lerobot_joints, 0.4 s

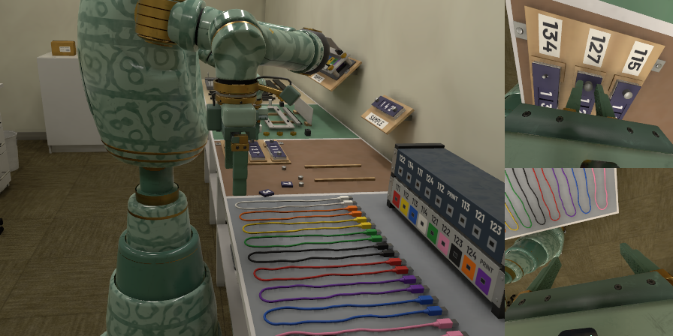R joints 83 15 89 118 56 122 6, 160 -580 289, 0 0 -100, 0 -100 0, 110. L joints 33 70 -64 94 87 -71 -45, 351 445 48, 0 0 -100, 100 -1 0, 23. Torso joints 434. Base. Camera 75 -1277 557, 15 93 -34, 99 -15 3
{"right_j1.pos": 82.7, "right_j2.pos": 14.8, "right_j3.pos": 89.1, "right_j4.pos": 118.3, "right_j5.pos": 55.7, "right_j6.pos": 121.6, "right_j7.pos": 5.7, "right_grip.pos": 100, "left_j1.pos": 33.2, "left_j2.pos": 70.1, "left_j3.pos": -64.0, "left_j4.pos": 94.4, "left_j5.pos": 87.0, "left_j6.pos": -71.2, "left_j7.pos": -45.1, "left_grip.pos": 21, "t1.pos": 434.1, "forward.pos": 0.0, "left.pos": 0.0, "turn_left.pos": 0.0}

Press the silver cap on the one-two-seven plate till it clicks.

{"right_j1.pos": 82.7, "right_j2.pos": 14.9, "right_j3.pos": 89.1, "right_j4.pos": 118.3, "right_j5.pos": 55.7, "right_j6.pos": 121.6, "right_j7.pos": 5.7, "right_grip.pos": 100, "left_j1.pos": 33.6, "left_j2.pos": 70.9, "left_j3.pos": -63.8, "left_j4.pos": 95.5, "left_j5.pos": 87.8, "left_j6.pos": -72.1, "left_j7.pos": -44.6, "left_grip.pos": 21, "t1.pos": 434.1, "forward.pos": 0.0, "left.pos": 0.0, "turn_left.pos": 0.0}
